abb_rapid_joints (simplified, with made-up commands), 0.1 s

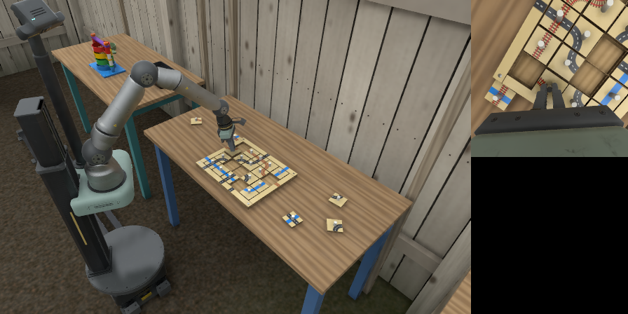R joints -6 34 -1 98 -11 37 -139, 623 30 825, 22 -10 -97, -45 -89 -1, 10. Torso joints 412. Base. Camera 285 -1169 1809, 22 74 -64, 96 -28 0
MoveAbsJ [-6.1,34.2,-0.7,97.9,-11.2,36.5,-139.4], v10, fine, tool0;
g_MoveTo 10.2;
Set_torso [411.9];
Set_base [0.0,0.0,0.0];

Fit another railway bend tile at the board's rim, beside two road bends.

MoveAbsJ [-6.1,34.8,-0.7,98.0,-11.4,35.8,-139.2], v50, fine, tool0;
g_MoveTo 0.0;
